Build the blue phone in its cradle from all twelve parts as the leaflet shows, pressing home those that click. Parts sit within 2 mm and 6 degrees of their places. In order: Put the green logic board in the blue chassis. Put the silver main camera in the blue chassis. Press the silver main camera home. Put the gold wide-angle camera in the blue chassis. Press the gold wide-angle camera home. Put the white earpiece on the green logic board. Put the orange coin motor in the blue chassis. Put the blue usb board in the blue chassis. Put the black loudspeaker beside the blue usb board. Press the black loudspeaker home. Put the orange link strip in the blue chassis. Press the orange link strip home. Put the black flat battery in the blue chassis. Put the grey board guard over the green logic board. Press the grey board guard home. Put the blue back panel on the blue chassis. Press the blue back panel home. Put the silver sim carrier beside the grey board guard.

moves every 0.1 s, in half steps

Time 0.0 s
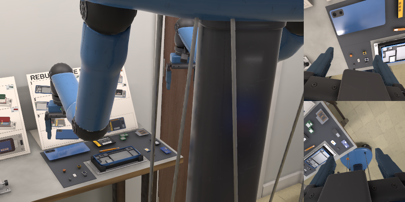C522 R533628606500600500599500513094e561593535 L429662565500600500599500512094e463614494

hold
B501498501
B505494504
B510487508
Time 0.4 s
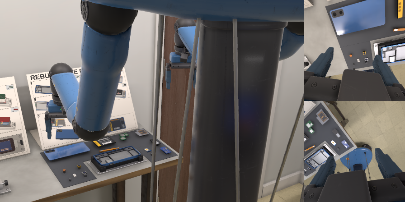C522 R532628607500600500599500513094e562593537 L429662565500600500599500513094e464614494

B515481511
R506504506 B519475515
B523471518
B526467520
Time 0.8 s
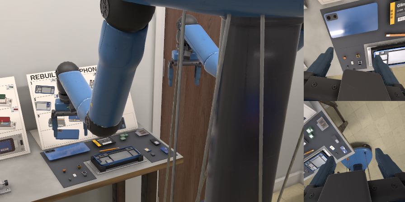C522 R535628618500600500598500518094e567593547 L434662571500600500598500518094e471614500

B528463523
B530461525
B532460525
B532460525
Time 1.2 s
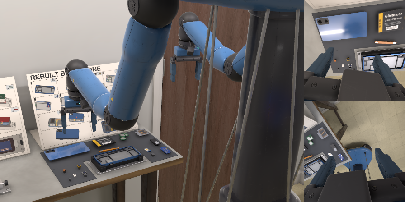C522 R538628633500600500597500526094e575593565 L440662579500600500597500525094e483614511

B531460525
B530461524
B529464522
B526468520
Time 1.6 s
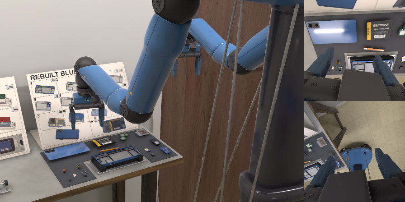C522 R539628647500600500595500532094e581593583 L445662586500600500595500532094e493614523

B522472518
B518476515
B514482511
B509488507
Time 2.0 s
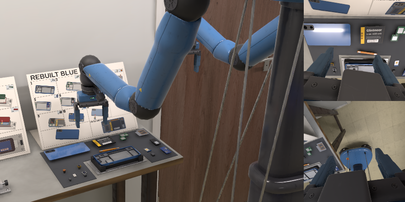C522 R539628658500600500593500536094e584593595 L449662592500600500593500536094e499614531

B504494503
hold
hold
hold
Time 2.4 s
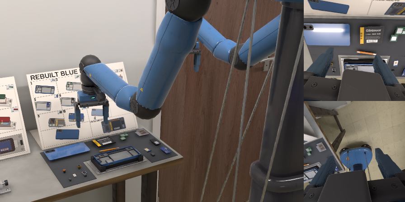C522 R539628657500600500593500537094e585593596 L449662592500600500593500537094e500614532

hold
hold
L512498493
L521496483
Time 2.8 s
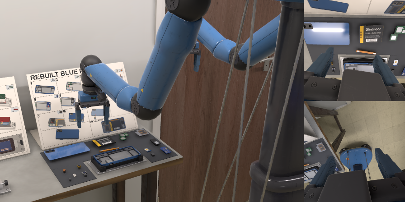C522 R539628658500600500593500537094e585593596 L450662591500600500593500536094e501614531

L535492471502500500500
L548488460
L562488449502500502500
L568486445502500502500
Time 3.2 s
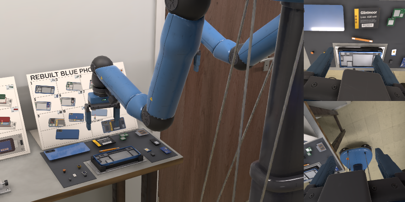C522 R539628658500600500593500537094e585593596 L462659582499600502593501537094e509619522

L564488449502500500500
L554490458502500500500
L539494468
L525496479
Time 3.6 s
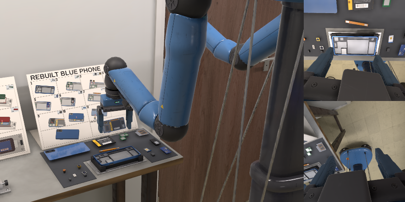C522 R539628658500600500593500537094e585593596 L472657574498600503593501537094e519621511

L512498490
hold
hold
L503502514500498500463
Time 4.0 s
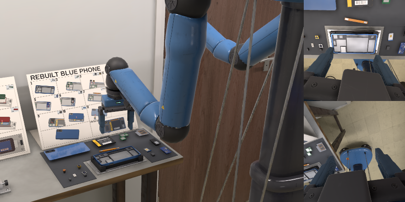C522 R539628658500600500593500537094e585593596 L473657573499600503593500537094e520622509

L503504530500496500500
L504506548500496500500
L507512564498492498500
L509518580498490498500
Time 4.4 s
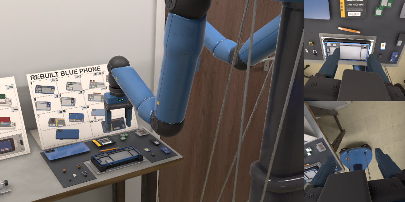C522 R539628658500600500593500537094e585593596 L475660585499600502591500542058e516621516

L510524592500490498500
L510532594500488498500
L510538592500488500500
L510548584500490500500
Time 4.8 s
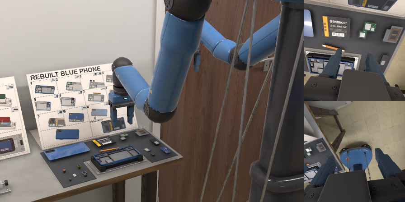C522 R539628658500600500593500537094e585593596 L476668606500600500587500549057e511616531

L507558576500492500500
L506562556500494500500
L504560536502496500500
L501548518502496500500
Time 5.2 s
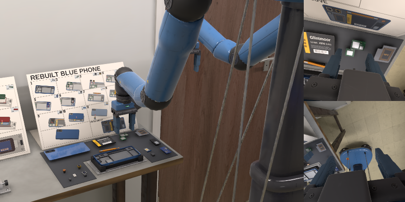C522 R539628658500600500593500537094e585593596 L478680616500600500585500553057e508611543

L500532506
L500516500
hold
hold
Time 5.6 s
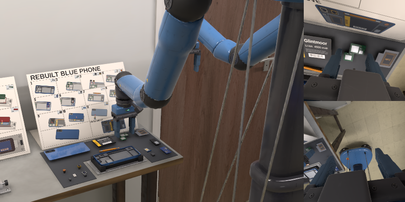C522 R539628658500600500593500537094e585593596 L478684617500600500585500553057e507610544

L500500500
hold
hold
L500506500500502500500
L500512500500504500500
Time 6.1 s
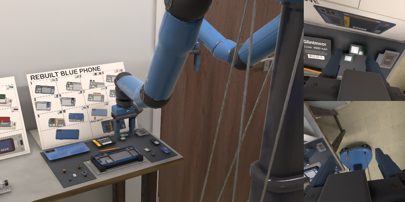C522 R539628658500600500593500537094e585593596 L478686617500600500585500553057e507610545

L500510500
L500508500
hold
hold
L500498500500500500487
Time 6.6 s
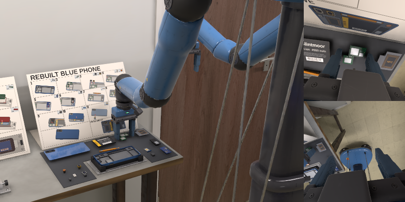C522 R539628658500600500593500537094e585593596 L478687617500600500585500552057e507610545

hold
hold
hold
hold
hold
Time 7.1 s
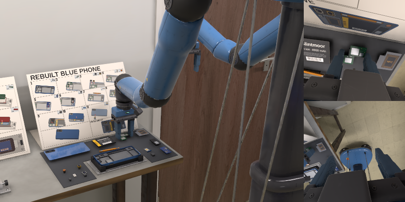C522 R539628658500600500593500537094e585593596 L478687617500600500585500552046e507610545

hold
L500500500500500500497
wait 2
L500488496
L498474492
L495462478
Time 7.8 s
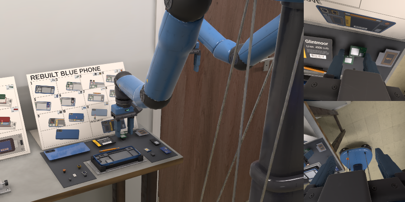C522 R539628658500600500593500537094e585593596 L477683616500600500586500552046e507610544

L490458458
L483460435
L480468417
L478480409
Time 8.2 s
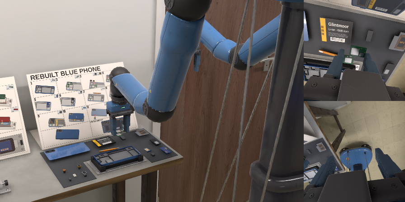C522 R539628658500600500593500537094e585593596 L474675601500600501585500552046e510616532

L476488407
L476496407
L478500405
L478506405
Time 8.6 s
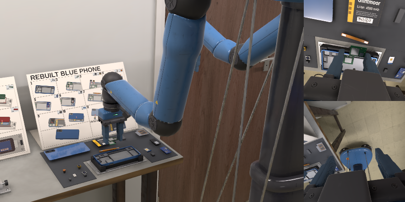C522 R539628658500600500593500537094e585593596 L469674580500600500586500552046e515620517

L478510409
L481512421
L483514435
L488518454
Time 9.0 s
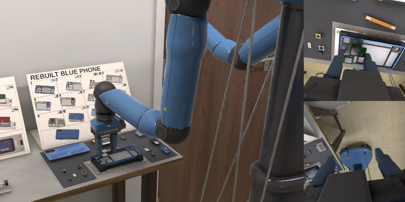C522 R539628658500600500593500537094e585593596 L465677564500600500586500552046e520622507

L495516472
L497510488
hold
hold
hold
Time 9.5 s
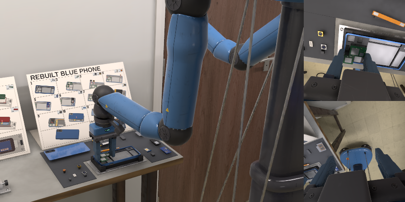C522 R539628658500600500593500537094e585593596 L464679561500600500586500552046e521622506

L500504500
L500510500500502500500
L500510500
L500506500
